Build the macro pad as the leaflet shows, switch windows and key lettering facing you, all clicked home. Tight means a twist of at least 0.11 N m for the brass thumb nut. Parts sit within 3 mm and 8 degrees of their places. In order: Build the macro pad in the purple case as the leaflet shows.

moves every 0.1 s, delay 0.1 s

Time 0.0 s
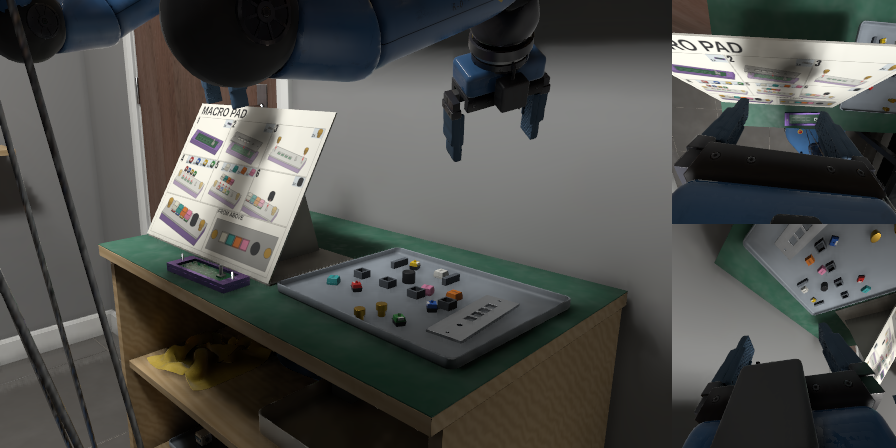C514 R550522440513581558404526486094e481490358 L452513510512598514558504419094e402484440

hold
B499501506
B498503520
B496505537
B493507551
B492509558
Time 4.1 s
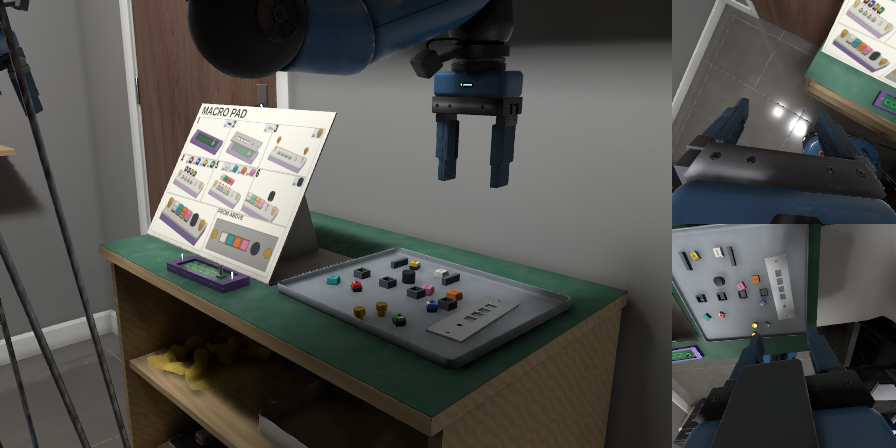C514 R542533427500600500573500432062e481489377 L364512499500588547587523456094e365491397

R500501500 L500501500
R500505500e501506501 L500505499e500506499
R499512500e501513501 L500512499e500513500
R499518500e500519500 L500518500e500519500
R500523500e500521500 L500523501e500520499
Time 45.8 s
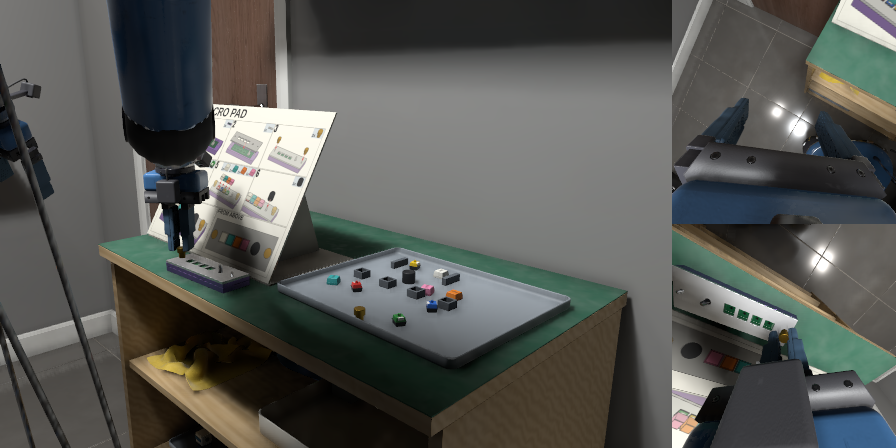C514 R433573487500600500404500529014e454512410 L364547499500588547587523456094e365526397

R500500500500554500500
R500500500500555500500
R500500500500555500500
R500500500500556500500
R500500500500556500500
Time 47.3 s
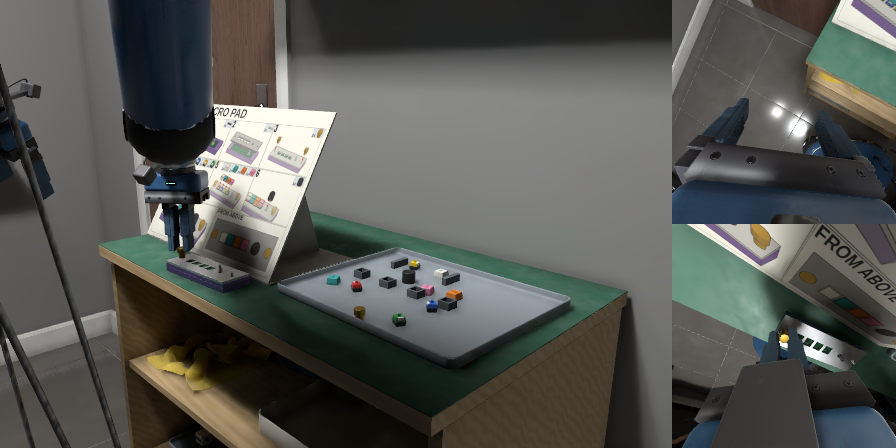C514 R433573487500600499595500469014e454512410 L364547499500588547587523456094e365526397

R500500500500556500500
R500500500500556500500
R500500500500556500500
R500500500500556500500
R500499500500556499500
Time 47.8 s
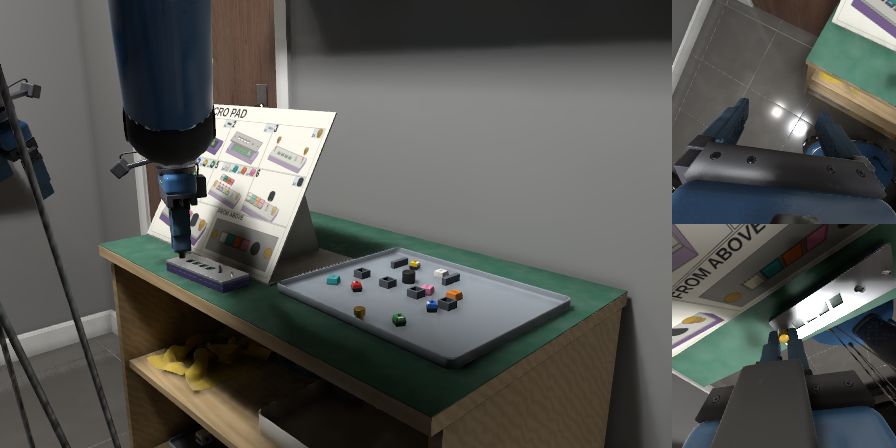C514 R433573487499600500519500402014e454512410 L364547499500588547587523456094e365526397

R500499500500556499500
R500499500500556500500
R500499500500555500500
R500499500500549500500
R500499500500541500500
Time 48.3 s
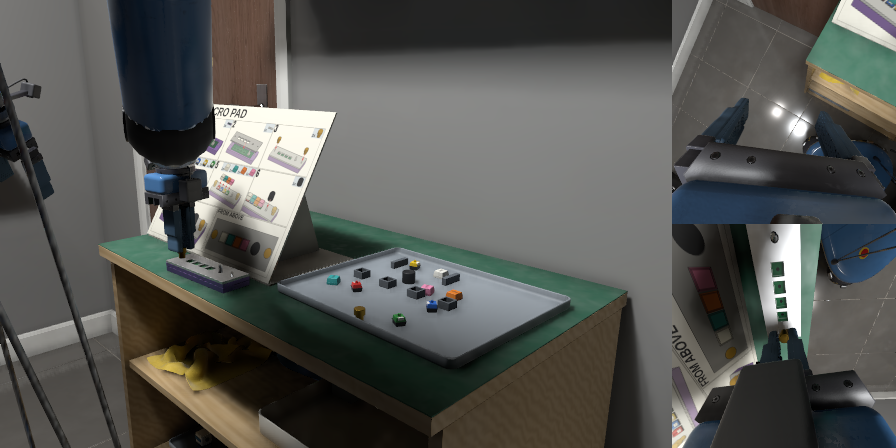C514 R433573487500600500426500433014e454512410 L364547499500588547587523456094e365526397

R500499500500525500500
hold
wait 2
R500499500500500500510
R500499500500500500508
hold
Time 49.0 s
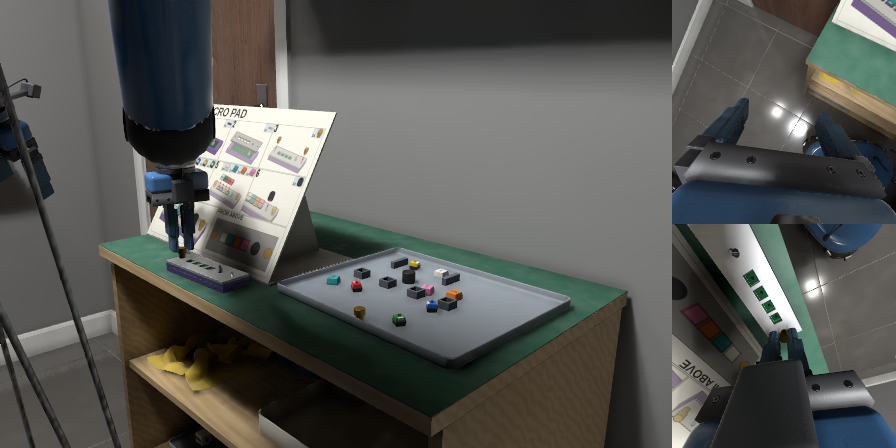C514 R433573487500600500413500451014e454512410 L364547499500588547587523456094e365526397

hold
hold
hold
R500500499500490500500
R500500499500471500500
R500500500500455500500
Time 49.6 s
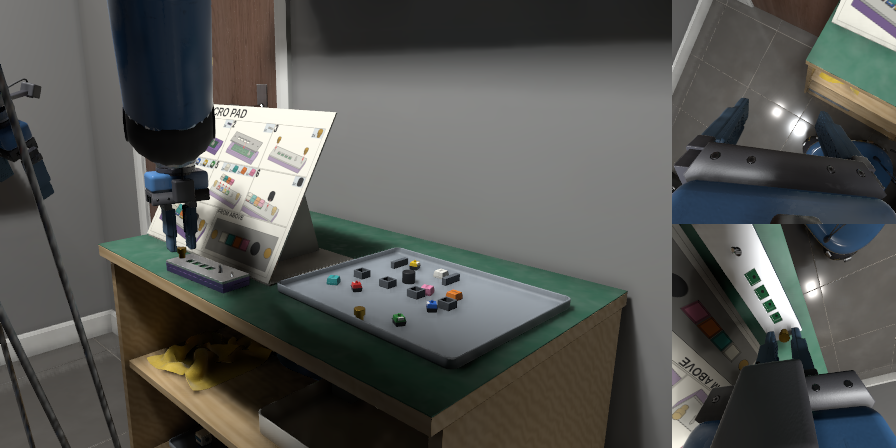C514 R433573487500600500420500440022e454512410 L364547499500588547587523456094e365526397

R500500500500447500500
R500500500500444500500
R500500500500443500500
R500500500500442500500
R500500500500442500500
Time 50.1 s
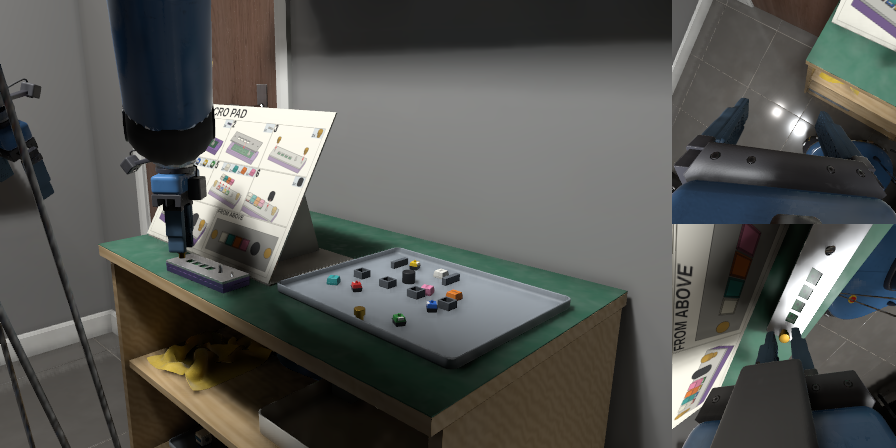C514 R433573487500600500509500400022e454512410 L364547499500588547587523456094e365526397

R500499499500442500500
R500499499500443500500
R500500500500443500500
R500500500500442500500
R500500500499442500500
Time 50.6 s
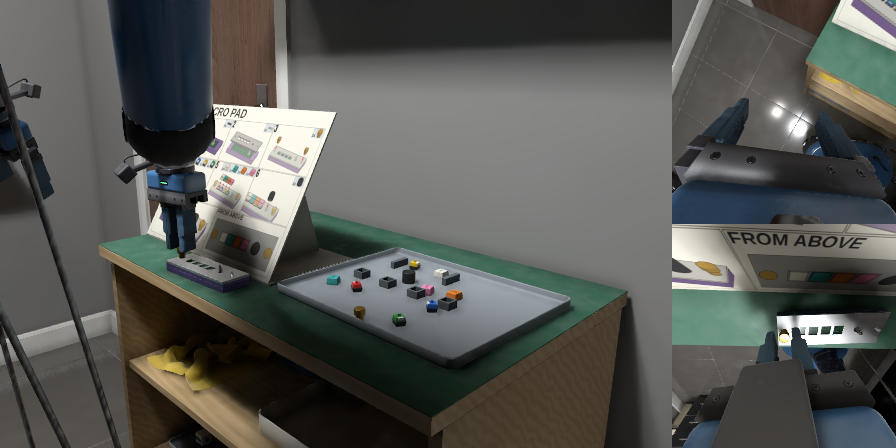C514 R433573487500600500593500463022e454512410 L364547499500588547587523456094e365526397

R500500500499443500500
R500499500500443500500
R500499500500443500500
R500500500500442500500
R500500500500442500500
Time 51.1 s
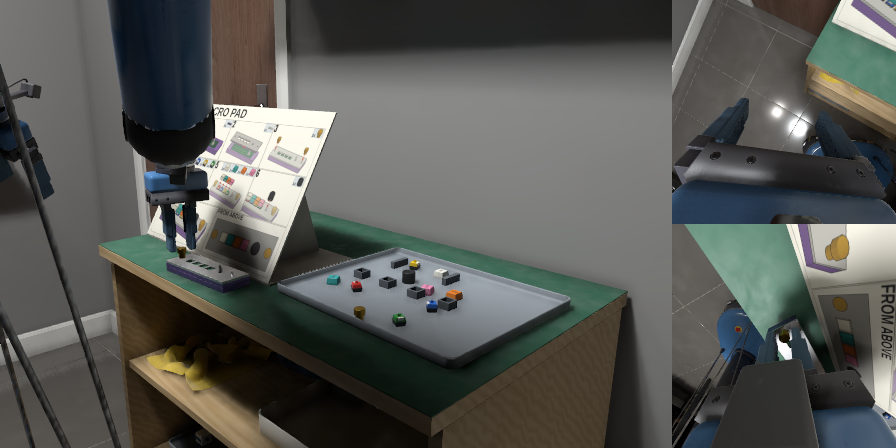C514 R433573487500600500576500566022e454512410 L364547499500588547587523456094e365526397

R500500499500446500500
R500500500500452500500
R500500500500465500478
R500499500500484500500
R500499500500496500500
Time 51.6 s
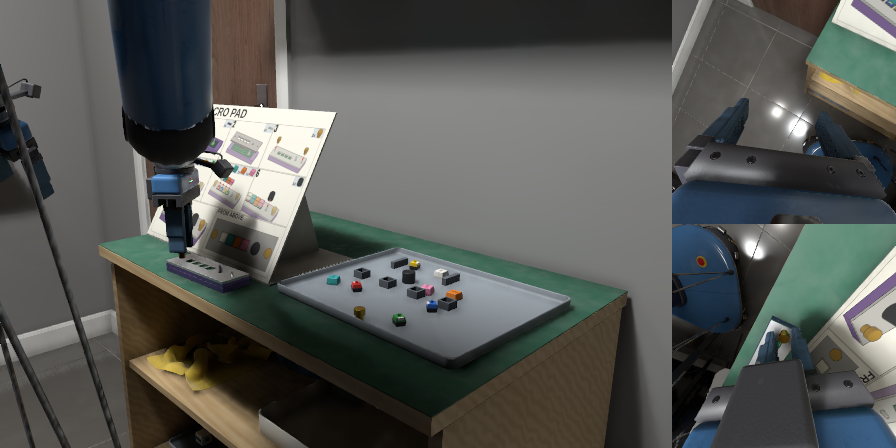C514 R433573487500600500502500600022e454512410 L364547499500588547587523456094e365526397

hold
R500500500
hold
R500500500500511500500
R500500500500529500500
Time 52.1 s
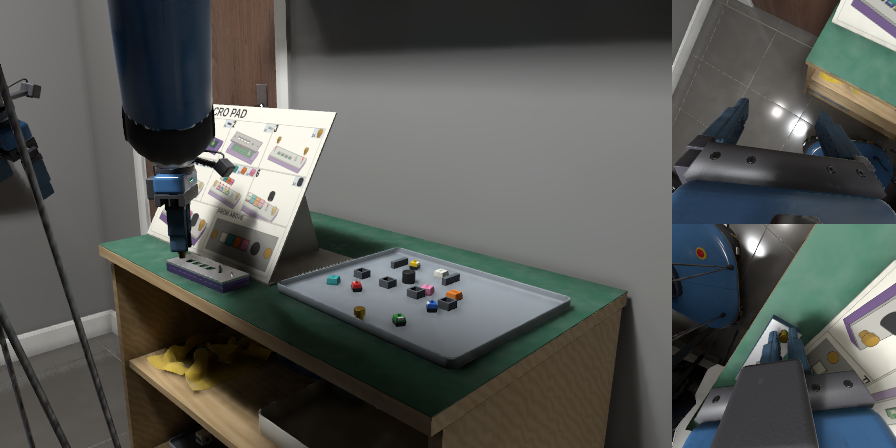C514 R433573487500600500503500600014e454512410 L364547499500588547587523456094e365526397

R500501500500543500500
R500501500500551500500
R500501500500555500500
R500501500500556500500
R500502499500556500500
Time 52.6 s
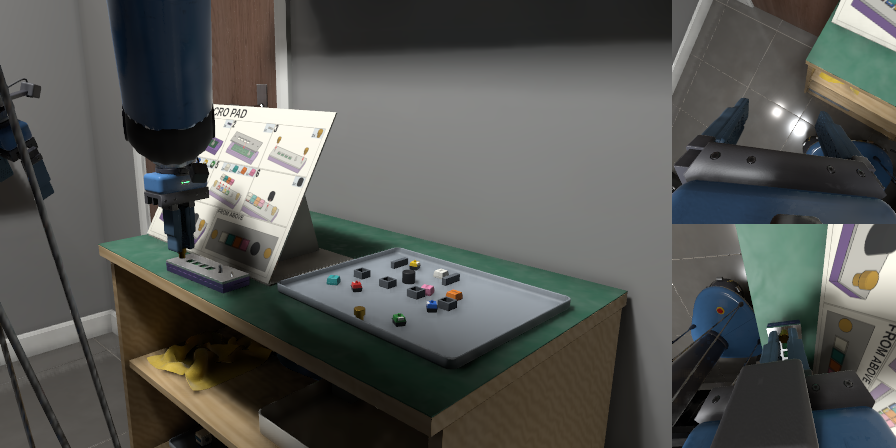C514 R433573487500600500579500561014e454512410 L364547499500588547587524456094e365526397

R500502499500556500500
R500502499500556500500
R500502499500556500500
R500503499500556500500
R500503499500556500500
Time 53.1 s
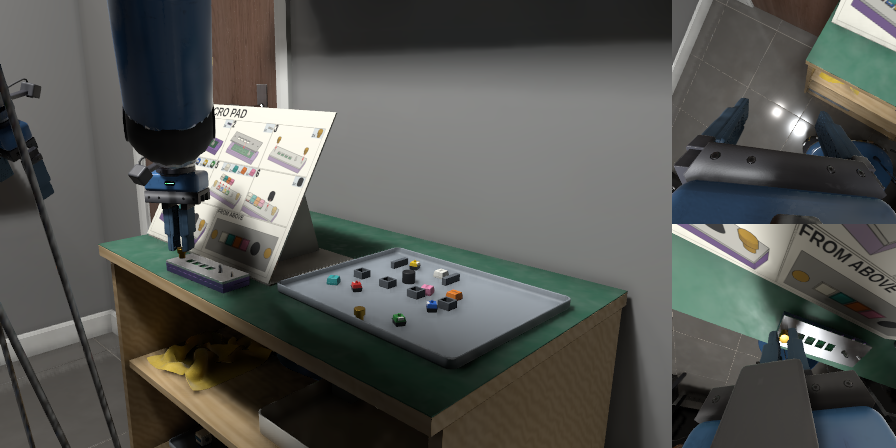C514 R433573487500600500592500460014e454512410 L364547499500588547587524456094e365526397

R500503499500557500500
R500503500500557500500
R500502500500556500500
R500502500500556500500
R500502500500557500500
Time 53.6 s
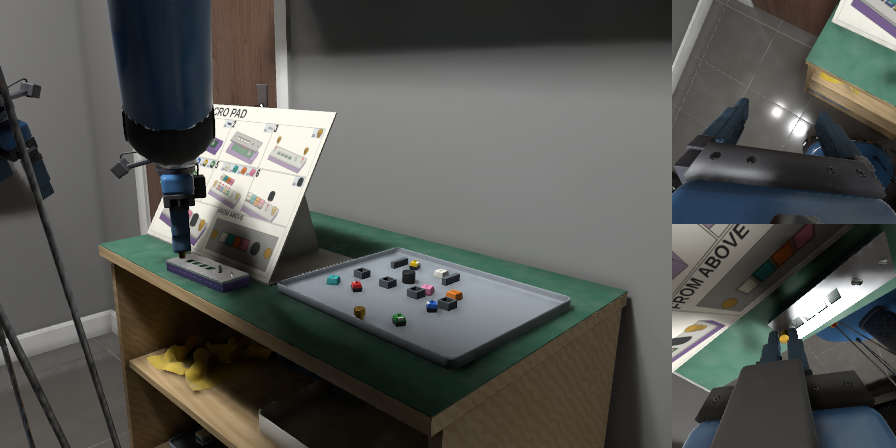C514 R433573487500600500510500400015e454512410 L364547499500588547587524456094e365526397

R500502500500557500500
R500501500500554500500
R500501500500548500500
R500501500500534500500
R500501500500516500500
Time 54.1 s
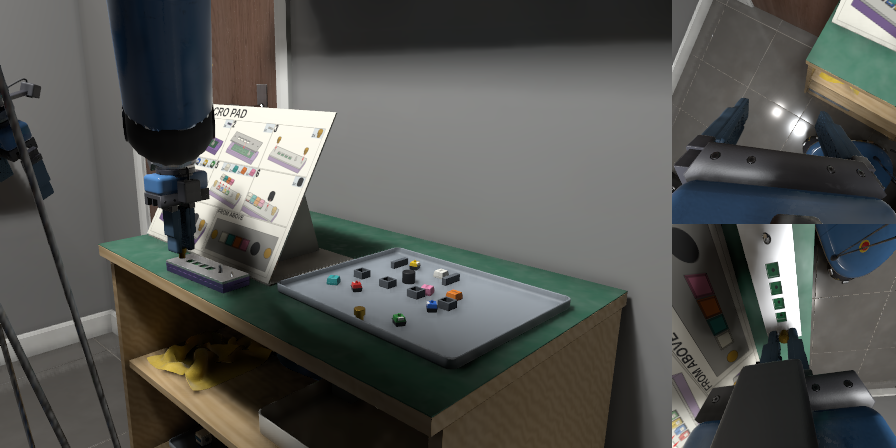C514 R433573487500600500424500435014e454512410 L364547499500588547587523456094e365526397

hold
R500501499500501500500
hold
hold
R500501499500500500510
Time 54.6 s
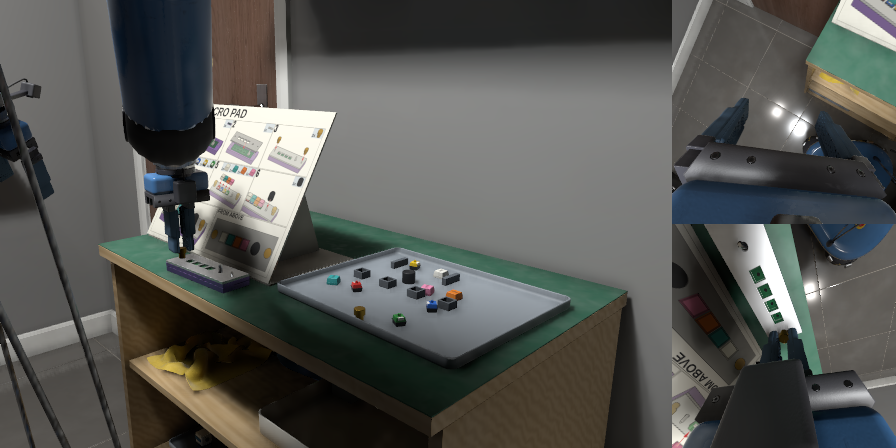C514 R433573487500600500419500442014e454512410 L364547499500588547587523456094e365526397

R500501499500500500508
hold
hold
hold
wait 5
R500493500
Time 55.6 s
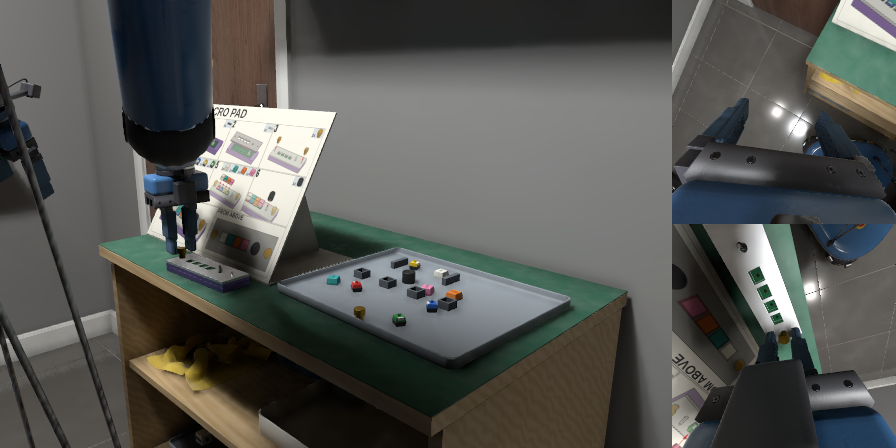C514 R433573487500600500419500442022e454512410 L364547499500588547587523456094e365526397

R501484500501500500504
R505476497504499501500
R511472493507496501500
R521477488515487501500
R530483483523479501500
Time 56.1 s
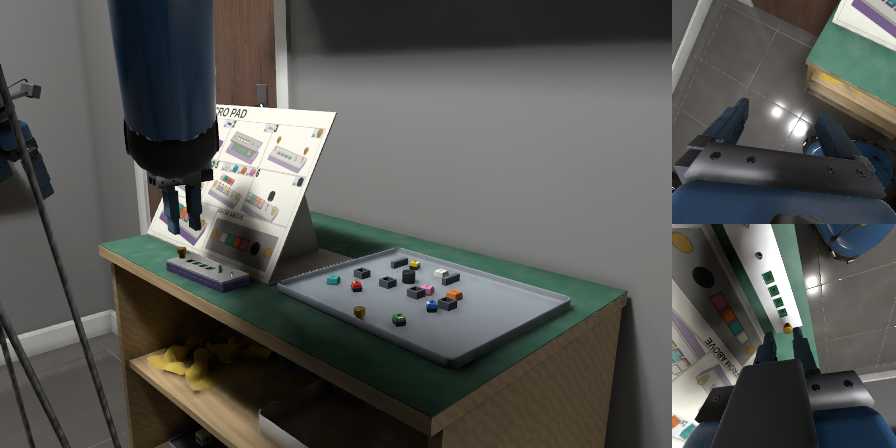C514 R438562485498599513424507435026e457518400 L363548499500588547587523456094e365526397

R538489477527471496500
R543492473528464488500
R547496469521461481500
R549498465510460475500
R550500464502460472500
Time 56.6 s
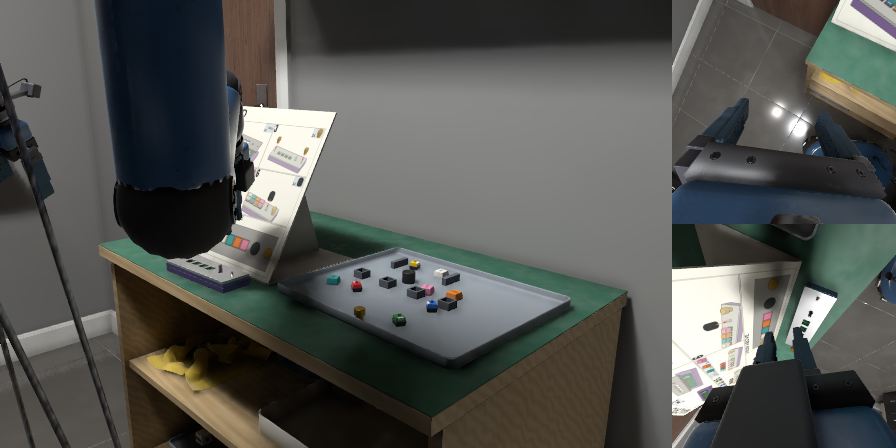C514 R461558469498588548485547413026e466526363 L364547499500588547587523456094e365526397

R550501464498461472500
R549502464493462473500
R548502463488463475500
R546503462482463481500
R544505461474462488500
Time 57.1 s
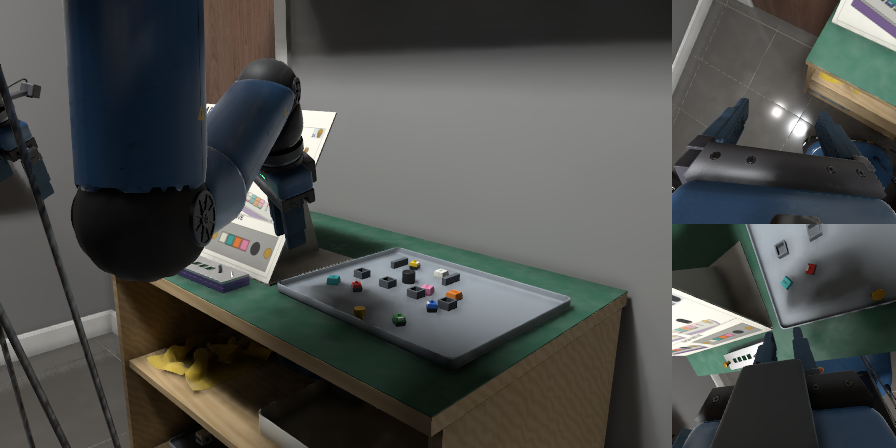C514 R487559448507594535564523427026e463525354 L364547499500588547587523456094e365526397

R542507462471466494500
R539510465476476501500
R533511470483486504500
R523510480491493502500
R513508489496498500500
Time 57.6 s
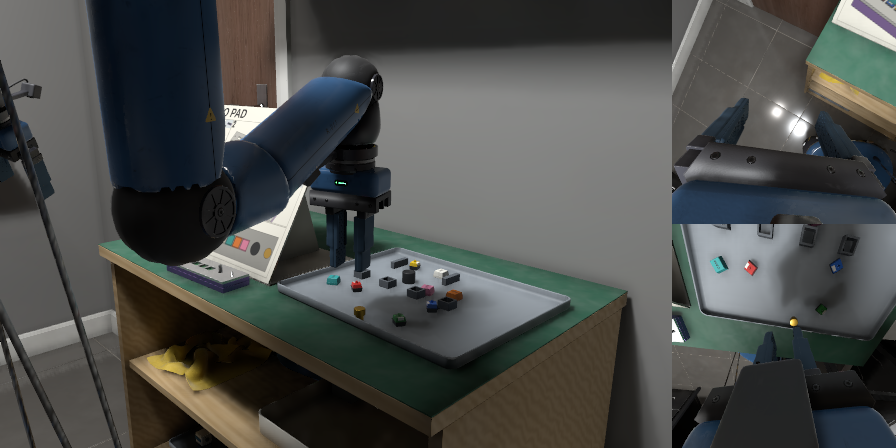C514 R506564432499600501589501454026e466526365 L364548499500588547587523456094e365526397

R505504495
hold
hold
hold
hold
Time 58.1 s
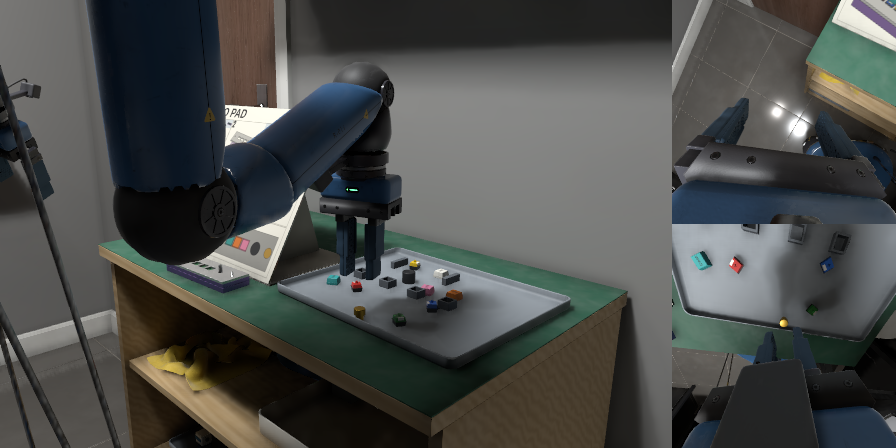C514 R507565431500600500589500454026e466526365 L364548499500588547587523456094e365526397

hold
hold
R500504500500499500500
R500509500500497500500
R500516500500494500500
R500521500501491500500
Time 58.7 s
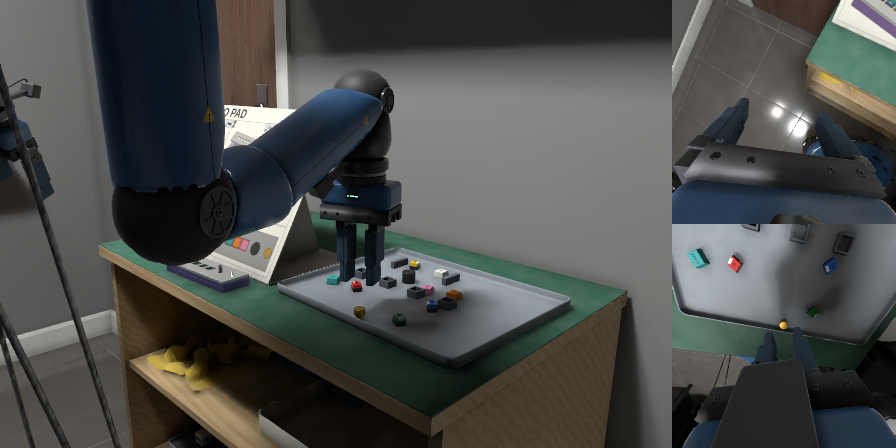C514 R507569431500600500591500458026e466526364 L364547499500588547587523456094e365526397

R500520500500492500500
R500516500500495500500
R500511500
R500508500
R500504500
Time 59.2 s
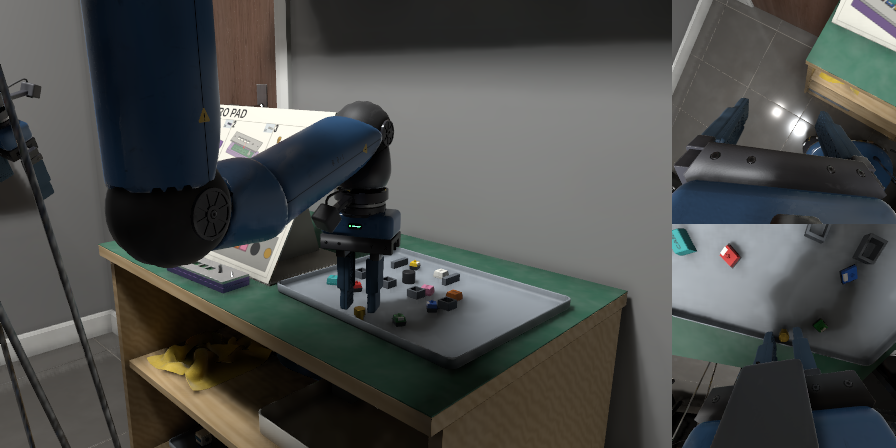C514 R507577431500600500594500466026e465526363 L364547499500588547587523456094e365526397

hold
hold
R500499500500500500474
hold
R500500500
hold
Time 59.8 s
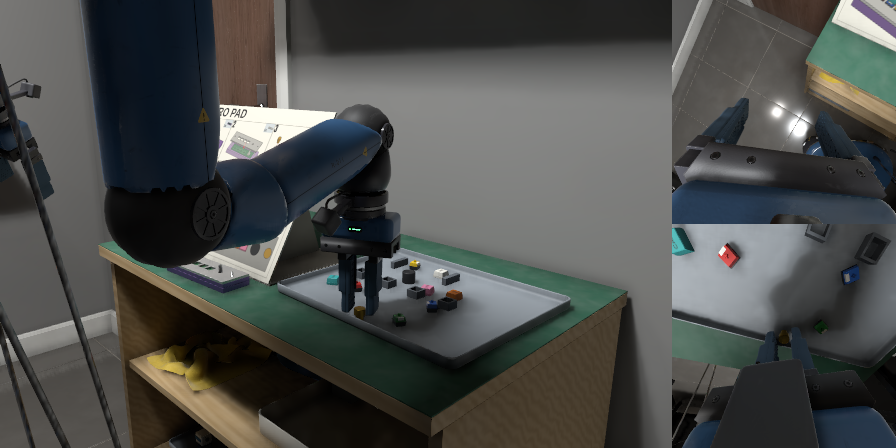C514 R507577431500600500594500466015e465526363 L364547499500588547587523456094e365526397

hold
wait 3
R500493500
R500485500501499499500
R498476503505495497500
R495470506508488494500
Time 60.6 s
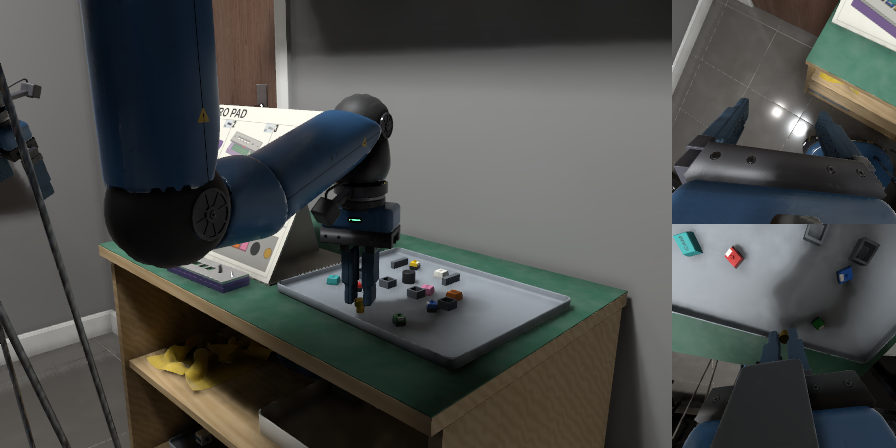C514 R507571431502600503595499469014e465526362 L364547499500588547587524456094e365526397

R491473510512477490500
R487479514515466487500
R484484517514458483500
R481488519513454481500
R479491519508452481500
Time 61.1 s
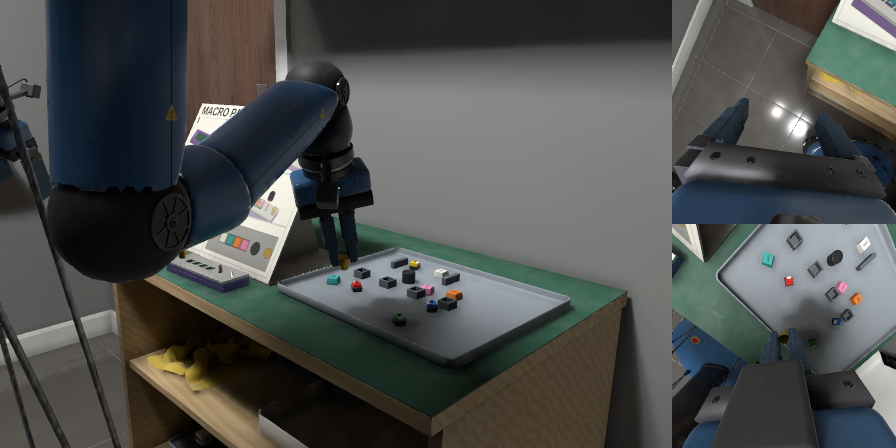C514 R499560439516593533591474531014e459524348 L364547499500588547587523456094e365526397

R477494518503451481500
R475497517498451482500
R474499517496451482500
R474499517496451481500
R474500517496451480500
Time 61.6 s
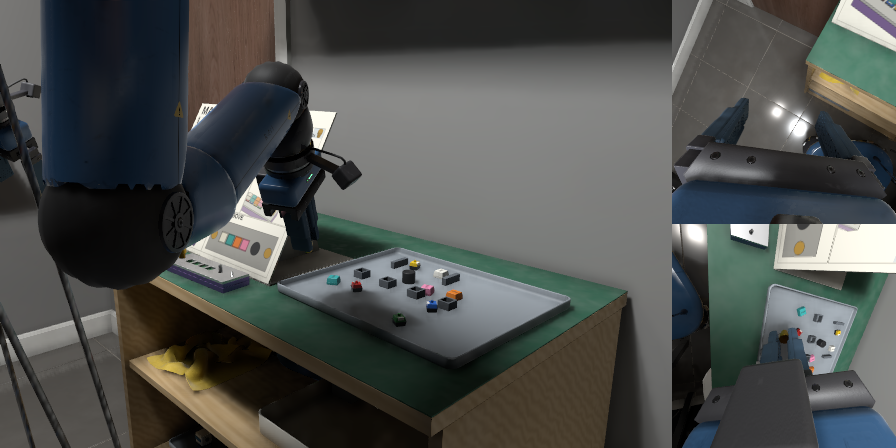C514 R486558449511589544517455588014e462524347 L364547499500588547587524456094e365526397

R474500517496451481500
R475501516495451482500
R475503514490451484500
R475504511484452485500
R476504510480454488500
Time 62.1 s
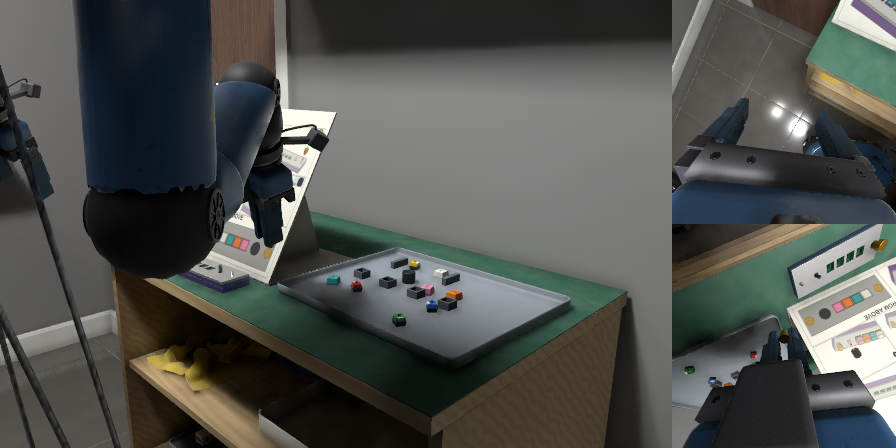C514 R472559457502594534427478565014e466526360 L364547499500588547587524457094e365526397

R477505509478457491500
R478507510479465495500
R478509510482475498500
R482509509489487500500
R488508507495496500500
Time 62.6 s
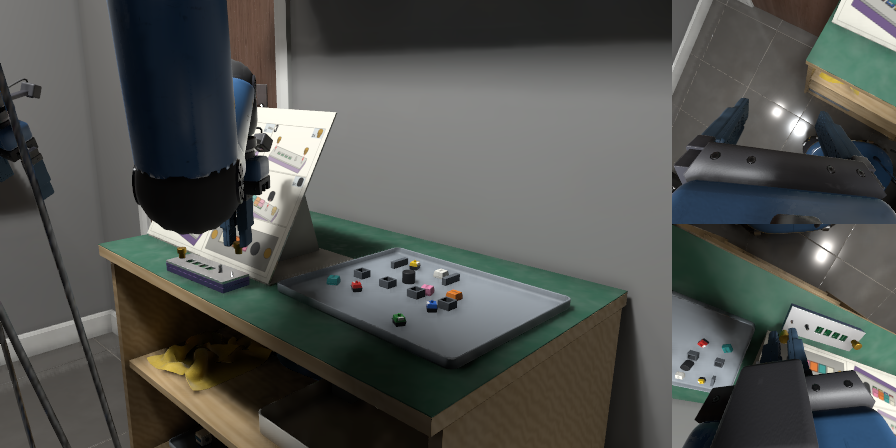C514 R460564463500600501402500518014e465523384 L364548499500588547587524456094e365526397

R494505503
hold
hold
hold
hold
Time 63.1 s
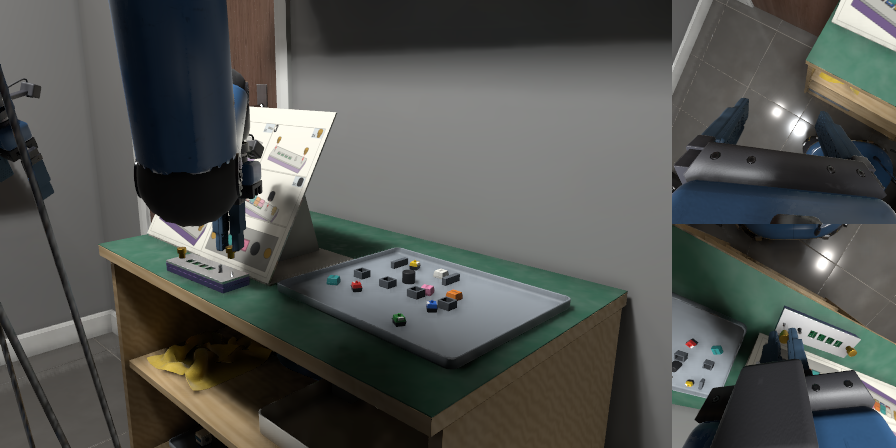C514 R458565463500600500402500517014e464523386 L364547499500588547587523456094e365526397

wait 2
R500502500
R500505500
R500509499
R500512499
R500512500
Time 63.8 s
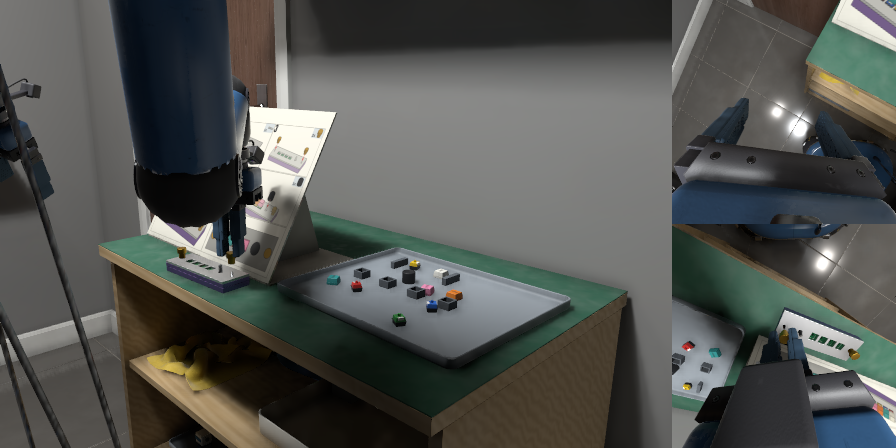C514 R458569463500600500402500517014e465523385 L364547499500588547587523456094e365526397

R500509500501500500500
R500506499
R500504500
R500502500
R500501500500503500500
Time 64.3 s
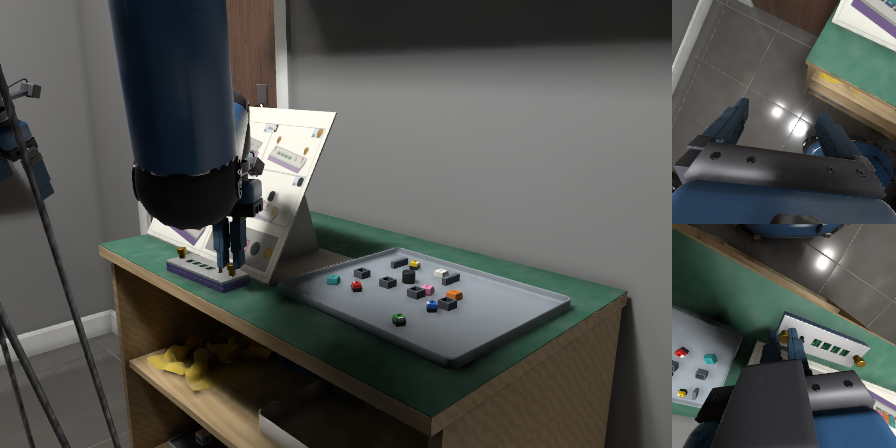C514 R458572463500600500402500517014e465523384 L364547499500588547587524456094e365526397

R500501500500519500500
R500501500500537500500
R500501500500548500500
R500501500500554500500
R500501501500556500500
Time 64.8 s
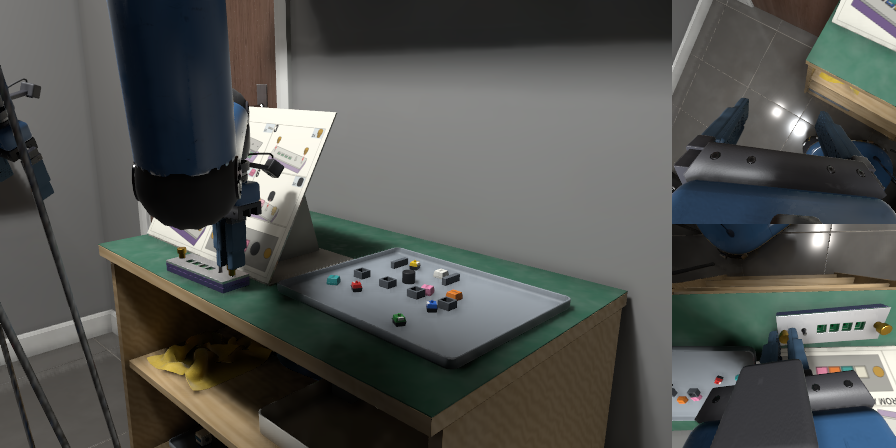C514 R458572463500600500435500576014e465524384 L364547499500588547587523456094e365526397

R500501501500557500500
R500501501500557500500
R500501500500556500500
R500501500500556500500
R501501500500557500500
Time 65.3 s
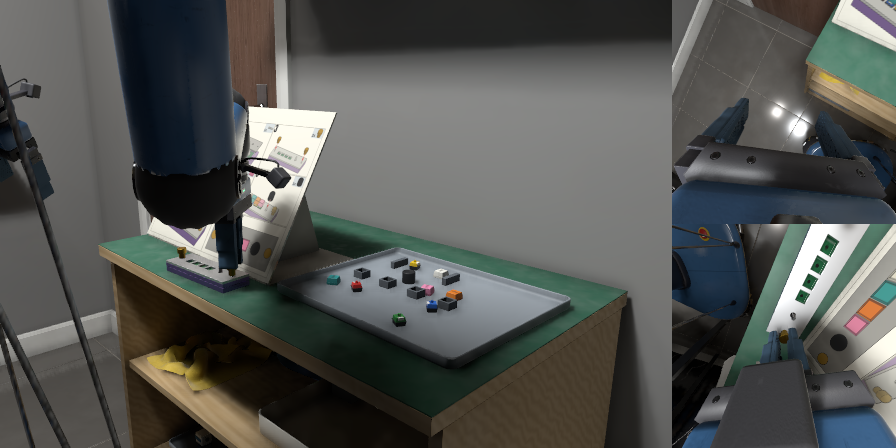C514 R458572463500600500535500594014e464523384 L364547499500588547587523456094e365526397

R501501500500557500500
R501501500500557500500
R500501500500557500500
R500501500500556500500
R500501500500556500500
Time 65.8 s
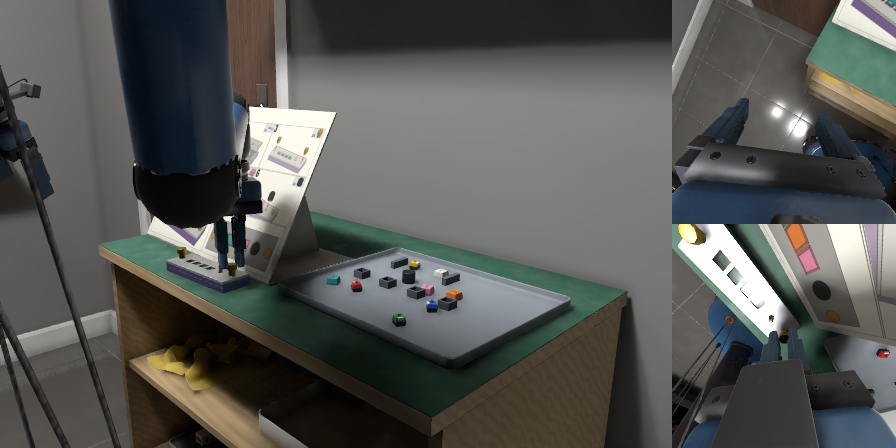C514 R458572464500600500599500515014e465523385 L364547499500588547587524456094e365526397

R500501500500557500500
R500501500500556500500
R500500500500556500500
R500500500500557500500
R500500500500556500500
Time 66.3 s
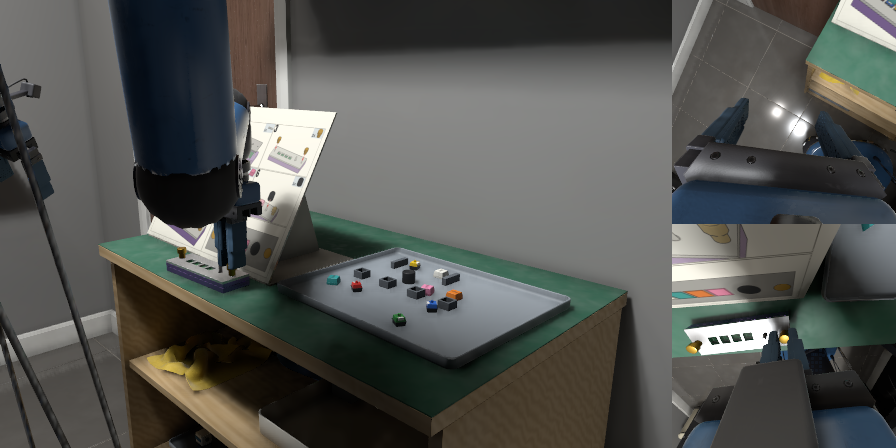C514 R459572464500600500560500420014e465523385 L364547499500588547587524456094e365526397

R500500500500556500500
R500500500500556500500
R500500500500556500500
R500499500500556500500
R500499500500556500500
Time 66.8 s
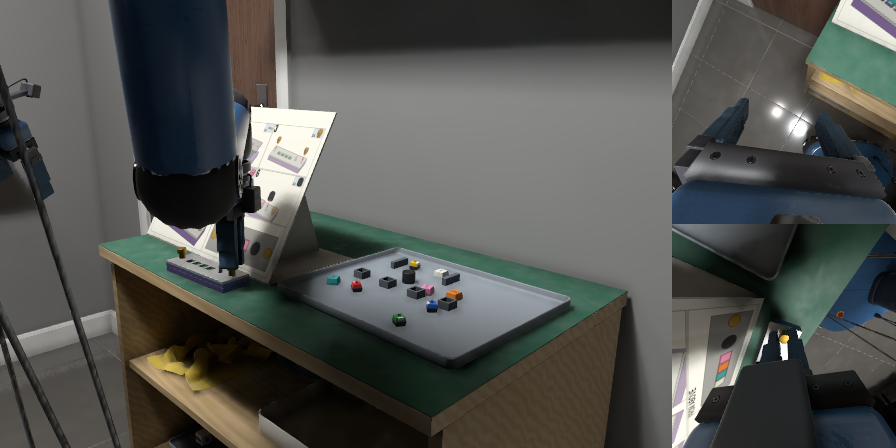C514 R459572463500600500460500409014e465523384 L364547499500588547587524456094e365526397

R500499500500555500500
R500499500500550500500
R499499500500542500500
R499499500500525500500
hold
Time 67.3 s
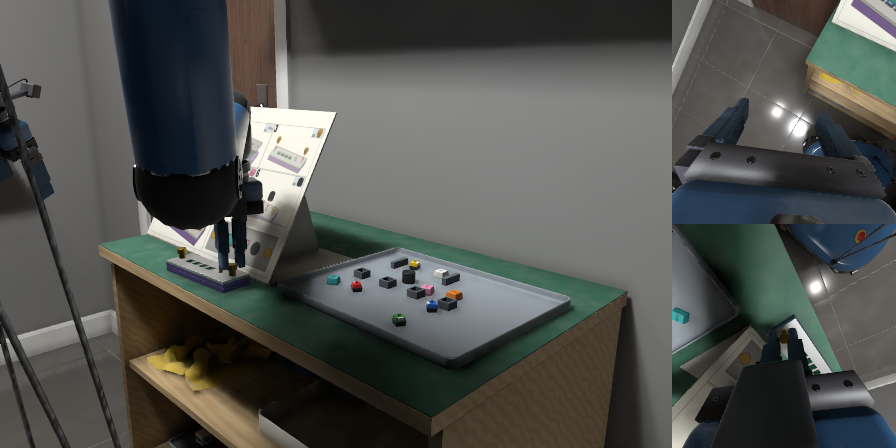C514 R459572463500600500406500467014e465524384 L364547499500588547587524456094e365526397

R500499500500501500500
hold
hold
R500499500500500500510
R500499500500500500508
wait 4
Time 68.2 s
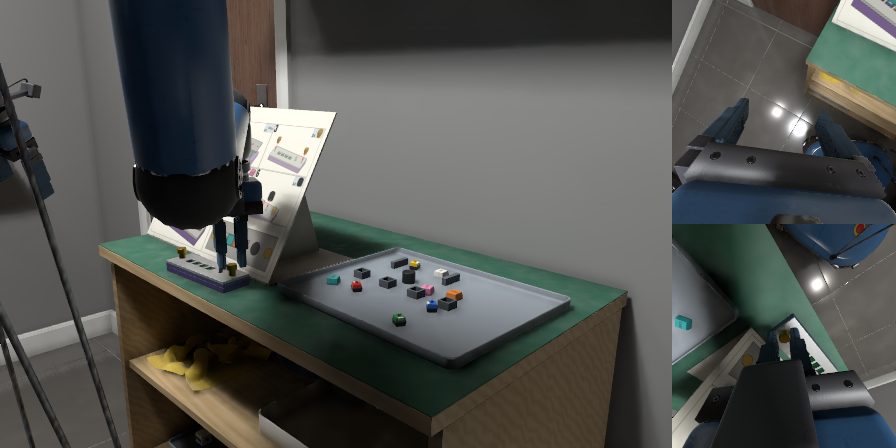C514 R459572463500600500405500468022e465523384 L364547499500588547587523456094e365526397

R500500500500490500500
R500500500500472500500
R500501500500457500500
R500501500500448500500
R500500500500445500500
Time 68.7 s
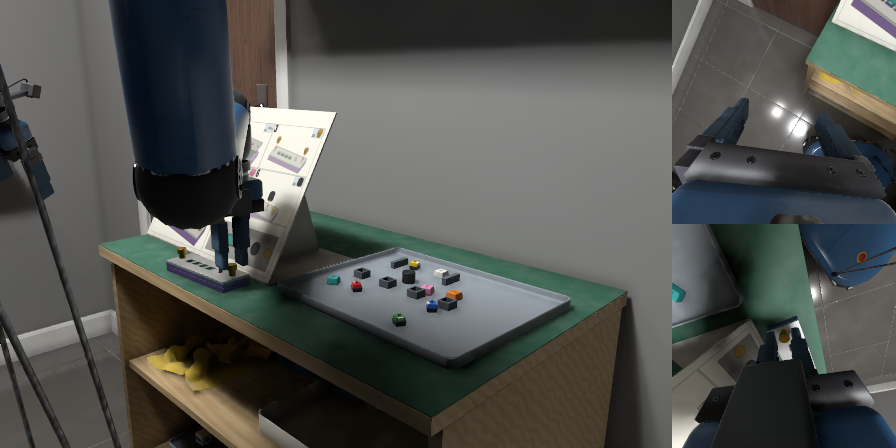C514 R459572463500600500431500428022e465523384 L364547499500588547587523456094e365526397

R500500500500445500500
R500501500500445500500
R500501500500444500500
R500501500500444500500
R500500500500444500500
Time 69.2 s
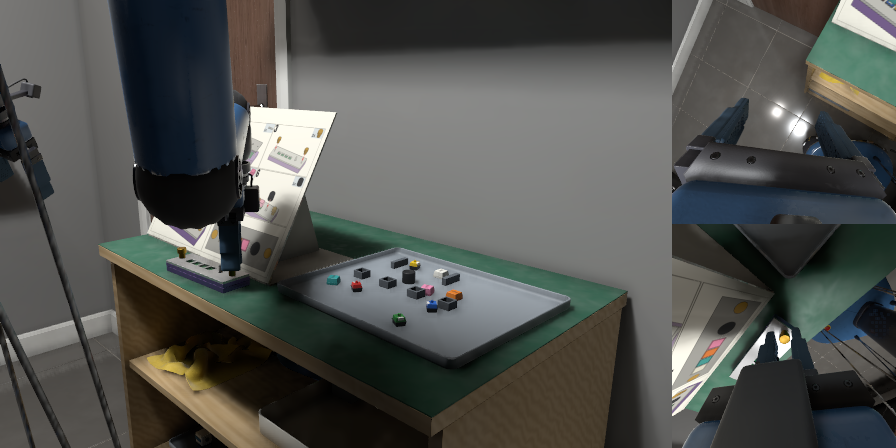C514 R459573464500600500529500404022e465523384 L364547499500588547587523456094e365526397

R500500500500444500500
R500500500500444500500
R500500499500444500500
R500500500500444500500
R500500500500445500500
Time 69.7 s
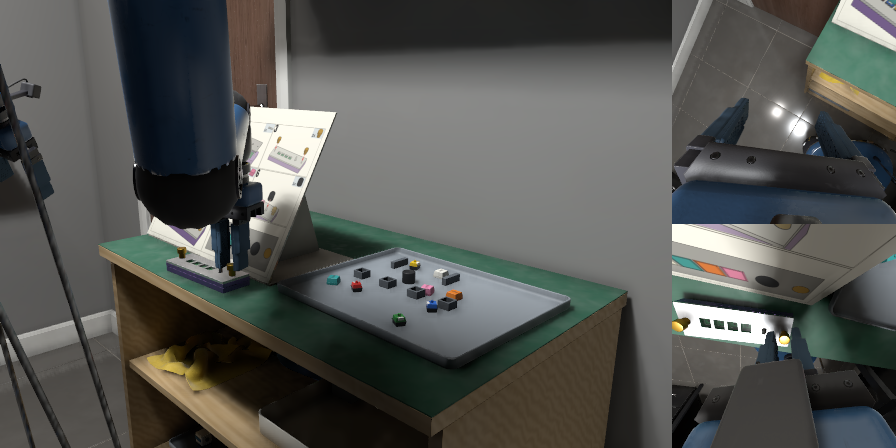C514 R459573463500600500598500480022e465523384 L364547499500588547587523456094e365526397

R500499500500445500500
R500499500500444500500
R500500500500444500500
R500500499500444500500
R500500499500444500500
